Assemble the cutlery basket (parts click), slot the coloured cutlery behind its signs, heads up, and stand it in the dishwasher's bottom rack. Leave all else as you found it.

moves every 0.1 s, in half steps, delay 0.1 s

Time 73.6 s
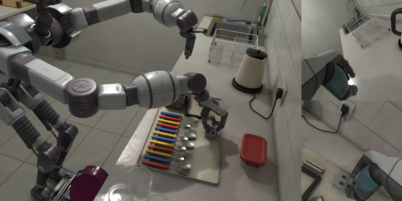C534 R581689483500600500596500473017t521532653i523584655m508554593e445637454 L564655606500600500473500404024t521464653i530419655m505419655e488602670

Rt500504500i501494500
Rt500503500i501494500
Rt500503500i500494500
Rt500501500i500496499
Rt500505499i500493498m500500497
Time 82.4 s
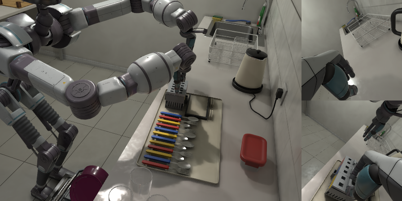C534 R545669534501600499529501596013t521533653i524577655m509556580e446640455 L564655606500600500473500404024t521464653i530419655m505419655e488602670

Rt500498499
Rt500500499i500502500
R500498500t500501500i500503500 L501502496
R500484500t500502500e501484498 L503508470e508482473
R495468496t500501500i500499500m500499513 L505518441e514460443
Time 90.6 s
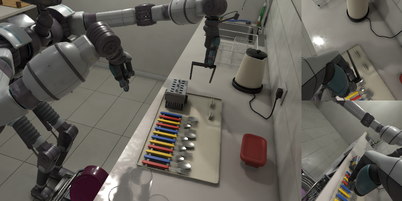C534 R484630467526596493525500597000t521549652i525566655m509555586e378630406 L576630530484565426483424437006t522456652i529429655m506429654e500609627

L464464540459502511500
L460474540460502510500e486548600
Re496496499 L455490539460502510500
L448502538459502511500
L444514540459502511500
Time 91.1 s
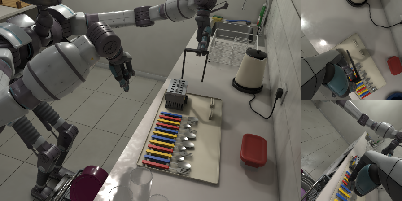C534 R484631467525596493525500597000t521549652i525566655m509555586e378630406 L566620539480533408489406468006t522456652i529429655m506429654e497620653

L442528539460502512500
L451528531467502510500
L463524522475502506500
L479514511486502505500
hold
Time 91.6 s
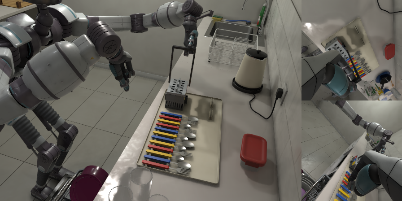C534 R484631467526596493525500597000t521549652i525566655m509555586e378630406 L553623548478502402496400498006t522456652i529429655m506429654e489638675

hold
L500504497
Lt502479493i500515494
hold
L500502500
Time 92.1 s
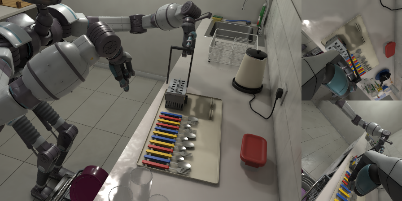C534 R484631467525596493525500597000t521549652i525566655m509555586e378630406 L552623548478500403497400501006t522456652i529429655m506429654e488639676

L502504501
hold
hold
hold
L504504505503498500500
L507510508
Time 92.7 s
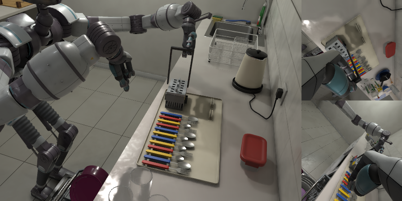C534 R484631467525596493525500597000t521549652i525566655m509555586e378630406 L553624548478500403497400500006t522456653i530429654m506429654e488639676

L506528505503498500500
L503548502
L502558501
L502554501
L500544500
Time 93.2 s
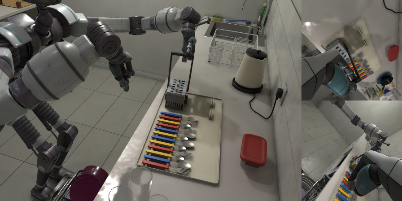C534 R484631467525596493525500597000t521549652i525566655m509555586e378630406 L554633550479502402497400498006t522456653i530429654m506429654e487643678

L498534499
L498524499502500501500
L500516500
hold
hold
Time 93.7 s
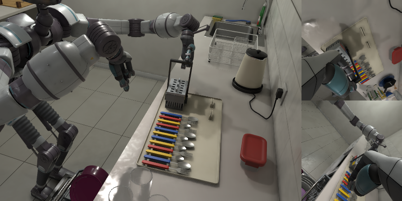C534 R484631467525596493525500597000t521549652i525566655m509555586e378630406 L554641550479502402498400498006t522456653i530429654m506429654e486646678

hold
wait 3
L500498500
hold
hold
hold
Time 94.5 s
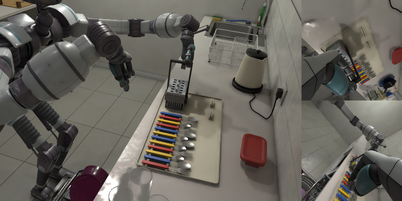C534 R484631467525596493525500597000t521549652i525566655m509555586e378630406 L554641550479503402498400498006t522456653i530429654m506429654e486646678

L500504500
L500510500
L500518500
L500524500
L500522500
L500514500t501484495i500511496m500506498
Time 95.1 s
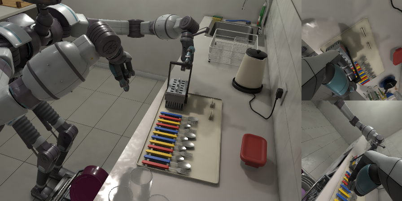C534 R484631467525596493525500597000t521549652i525566655m509555586e378630406 L554645549479503402498400498006t522456653i530429654m506429654e486648679

Lt500495499i500504499m500502500
Lt500501500i500499500m500499500
hold
Lm500499499
Lt500501500i500499500
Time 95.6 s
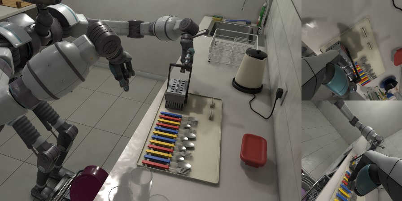C534 R484631467525596493525500597000t521549652i525566655m509555586e378630406 L554646549479503402498400498010t522458653i530427655m506428655e485649679

Lt500503500i500497500m500497500
Lt500507500i500492500m500492500
Lt500509500i500491500m500490500
Lt500506500m500493500
Li500497500
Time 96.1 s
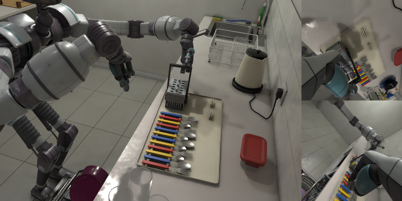C534 R484631467525596493525500597000t521549652i525566655m509555586e378630406 L554646549479503402498400498022t522464653i530420655m506421654e485649679

hold
R502500504t501502500 L500500503
R519502525500500497500 L503500512e494494511
R537504551499498494500t500502499 L505502526e491492518
R554504574499498492500 L511500544
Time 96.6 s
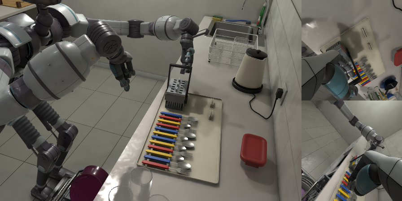C534 R485631469526596493525500597000t521549653i525565655m509555586e380630406 L554646550479503402498400498028t522466653i530418655m506418654e485648680

R564504590496500489500e573498526 L512502560
R568504595497500488500e575494530 L493496575
R568506595497500488500e577496534 L470494585499498502500
R566504594498500486500e575498537 L451490593
R565504596498498486500e577500541 L444490596
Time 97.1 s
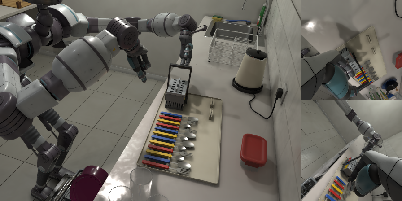C534 R503632491534594491524501597000t521548652i525565655m509555586e399629413 L553646567480502402498400498028t522466653i530418655m506418654e478647691

R568504595498498486500e576498546 L444488596498500499500
R569508594497500488500e575500547 L444494596499500502500
R569506594497500488500e574494552 L446488597499500502500
R566508594497500488500e573498556 L444490599499500502500
R568504595498500486500e570496559 L444488599499500502500
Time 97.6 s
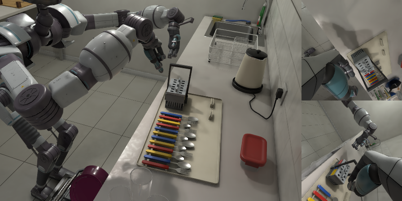C534 R521634515544589489523501597000t521549652i525565655m509555586e419628426 L538643592481501402499400499028t522466653i530418655m506417654e459642713

R568504595498500486500e568496562 L443490597499500502500
R569506594498498486500e566496566 L444490596
R569506591498498486500e563496569 L447488595499500502500
R559506581499500489500e552496560 L451490586
R547504564497500490500 L459494572
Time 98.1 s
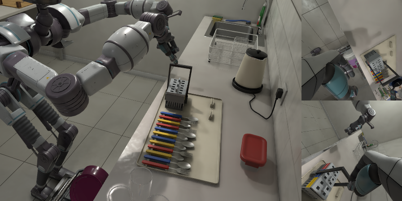C534 R539634540553584487523500597000t521549652i525565655m509555586e437627443 L524640617483500402500400500028t522466653i530418655m506417654e435630729

R527502534 L475496542500500500500
R510502510
Rt501503500 L500500497
R501502496501500498500
hold
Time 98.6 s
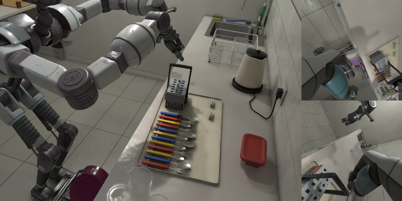C534 R546635549556581486523501597000t521549652i525565655m509555586e443626450 L518639627483500401500400500028t522466653i530418655m506417654e425624733

Rt500503499
R499500504 L500500503
hold
hold
hold
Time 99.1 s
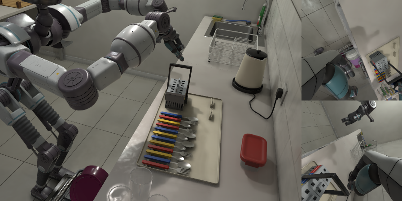C534 R546635549557581486523500597000t521549652i525566655m509555586e443626450 L518639627483500401500400500028t522466653i530418655m506417654e425624733

hold
L499500502
R501500498502500504500
R502504494503500510500
R504508488504502521500
R507514485507504530500
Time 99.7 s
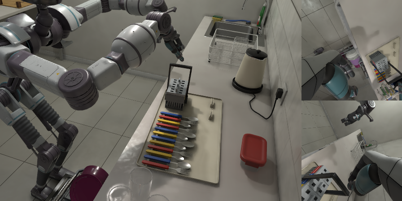C534 R546635548554583487523500597000t521549652i525566655m509555586e443626450 L518639627483500401500400500028t522466653i530418655m506417654e425624733

R508518486508504529500
R505524491505502519500
R502530494503500510500
R500536497
R501544498t501502499e495516494
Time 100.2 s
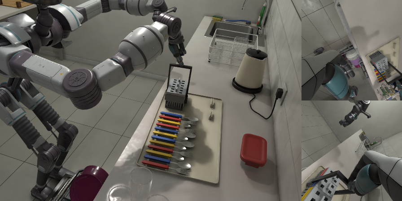C534 R546640546537593491524499597000t521549652i525565655m509555586e446628454 L518639627483500401500400500028t522466653i530418655m506417654e425624733

R505552496t501505498i501496499
R507544498t501512496i502491497m500500499
R504524498t502516495i503486495m500500497
R504508498m500500496
R504496498
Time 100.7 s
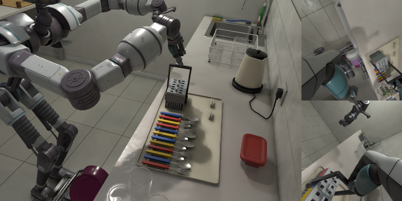C534 R546641546538592492525498597000t521549652i525563654m509555585e445628453 L518639627483500401500400500028t522466653i530418655m506417654e425624733

R501492498t502512496i501489496m500500499
Rt501501499i499499499m500499504
R498496499t501490501i498512500m500500508
Rt501486501i497518501m500500508
Ri497514500m500500507
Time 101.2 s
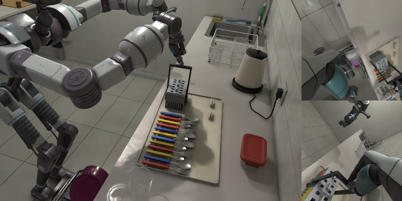C534 R546640546536593491524500597000t521548652i526566655m509554586e446627454 L518639627483500401500400500028t522466653i530418655m506417654e425624733

Rm500500504
hold
Ri500501500
R500502500
R500506500
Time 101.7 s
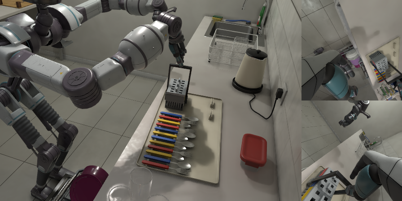C534 R546639546537593491524500597011t522536653i523580655m509554593e446627454 L518639627483500401500400500028t522466653i530418655m506417654e425624733

R500514500
R500520500
R500522500
R500516500
R500510500
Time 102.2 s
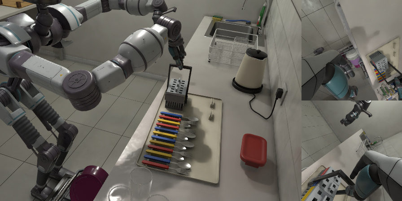C534 R546644546537593491524500597011t522536653i523580655m509554593e445629453 L518639627483500401500400500028t522466653i530418655m506417654e425624733

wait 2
Rt500502500i500499500
Rt499505500i500496500
hold
Rt500505500i501496500
Rt500504500i500496500
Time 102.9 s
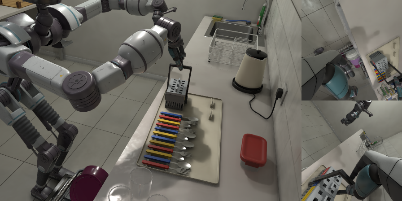C534 R546644546537593491524500597006t521539653i523577655m509554593e445630453 L518639627483500401500400500028t522466653i530418655m506417654e425624733

Rt500504500i500496500
Rt500502500i500496500
Rt500502499i500498499
Rt501508497i501492497m500500498
Rt501514495i502487495m500499496
Rt501515495i502486495
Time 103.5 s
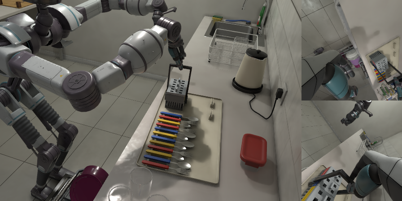C534 R546644546537593491524500597000t521543653i524573654m509554592e445630453 L518639627483500401500400500028t522466653i530418655m506417654e425624733

R500500500m500500496
Rm500500496
Rm500500496
Rm500500496
hold
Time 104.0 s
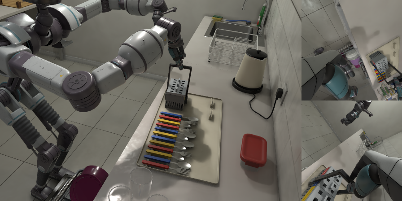C534 R546644546537593491525500597000t521544653i524573654m509554585e445630453 L518639627483500401500400500028t522466653i530418655m506417654e425624733

Rm500500496
hold
R501500498m500500497
Rm500501498
hold
hold
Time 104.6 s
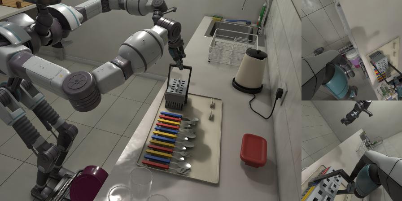C534 R546644545537593491524500597000t521544653i524573654m509555580e445630453 L518639627483500401500400500028t522466653i530418655m506417654e425624733

R501488498500496500500m500501499
R504478498500490500500
R507478498500478500500e507488510
R510486497500468500500
R512492497500462500500
R514494498500460500500
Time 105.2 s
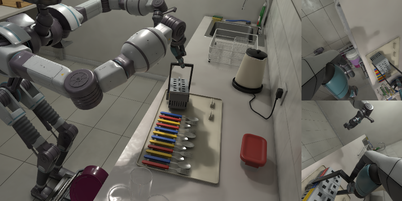C534 R548641545537593497510500599000t521544653i524573654m509556579e447629455 L518639627483500401500400500028t522466653i530418655m506417654e425624733

R515498497500462500500
R515498497498462499500
R514496495498460499500
R515496497497460500500
R515496497497462500500
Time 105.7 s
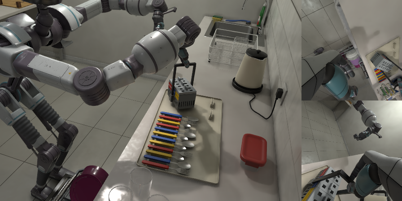C534 R552641545536593511474499597000t521544653i524573654m509556579e453631465 L518639627483500401500400500028t522466653i530418655m506417654e425624733

R517498498498462499500e526474555
R515498497498460499500t502514496e525468560
R515496497497462500500
R511496499497470500500
R508498499497478500500
